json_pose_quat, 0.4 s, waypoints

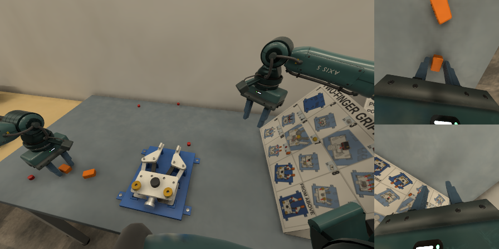R 429 -351 170, 0 0 -100, 94 34 0, 44. L 541 303 15, 0 1 -100, -79 61 0, 36. Base. Head -17 40. Camera 111 -25 484, 73 -22 -65, -29 -96 0
{"right": {"position": [0.429, -0.351, 0.170], "rotation": [0.001, -0.573, -0.820, 0.002], "gripper": 0.044}, "left": {"position": [0.541, 0.303, 0.015], "rotation": [0.001, -0.441, 0.898, 0.003], "gripper": 0.036}, "base": [0.000, 0.000, 0.000], "head": [-0.294, 0.701]}

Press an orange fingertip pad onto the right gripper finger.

{"right": {"position": [0.429, -0.350, 0.170], "rotation": [-0.001, -0.572, -0.821, -0.002]}, "left": {"position": [0.540, 0.303, 0.015], "rotation": [-0.001, -0.437, 0.900, -0.001], "gripper": 0.010}, "head": [-0.291, 0.701]}
